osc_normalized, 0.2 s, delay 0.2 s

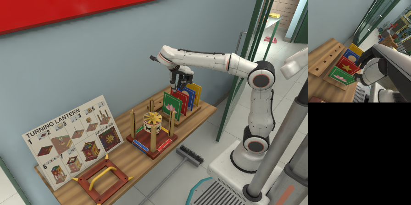R 537 84 252, 0 -3 -100, 9 -100 3, 28, tips 22 42 177, 34 91 178, 9 92 178, -14 57 94, -30 55 85. Base. Camera -145 899 948, 58 -54 -61, -66 -75 3

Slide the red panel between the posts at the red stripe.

[0.052, -0.081, -0.030, 0.000, 0.000, 0.000, 0.59, 0.000, 0.000, 0.000, 0.000, 0.000, 0.000, 0.000, 0.000, 0.000, 0.000, 0.000, 0.000, 0.000, 0.000, 0.000, 0.000, 0.000, 0.000]
